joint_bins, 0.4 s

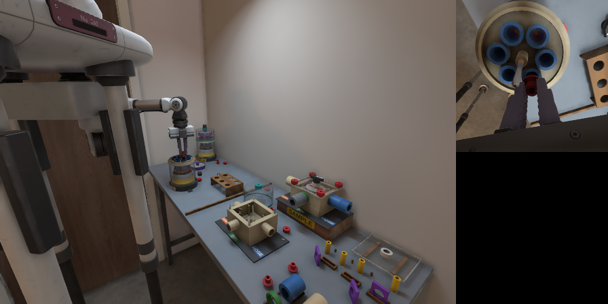R joints -45 100 79 133 75 91 59, 552 -137 195, 0 0 -100, 53 -85 0, 14. Torso joints 672. Base. Camera -359 -486 491, 94 13 -31, 13 -99 -2

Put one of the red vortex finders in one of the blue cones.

127 126 133 130 133 125 127 22 128 128 128 128
